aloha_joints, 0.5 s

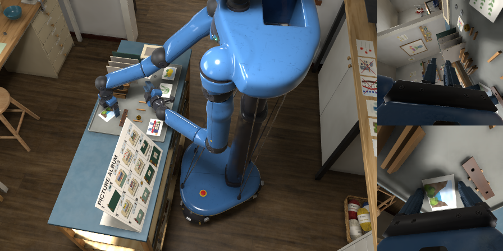R joints -16 41 35 0 -76 -38, 621 -62 17, 0 0 -100, -80 60 0, 86. L joints -35 -11 97 78 -27 -19, 420 -138 151, 48 -86 -15, 35 35 -87, 22. Torso joints 802. Base. Camera 134 967 1510, 3 -54 -84, -100 -7 1
[-0.605, -0.187, 1.693, 1.356, -0.464, -0.326, 0.23, -0.276, 0.710, 0.609, 0.002, -1.322, -0.655, 0.92, 0.802, 0.000, 0.000, 0.000]

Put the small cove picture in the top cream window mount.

[-0.604, -0.186, 1.693, 1.356, -0.465, -0.325, 0.23, -0.276, 0.712, 0.604, 0.003, -1.317, -0.655, 0.74, 0.801, 0.000, 0.000, 0.000]
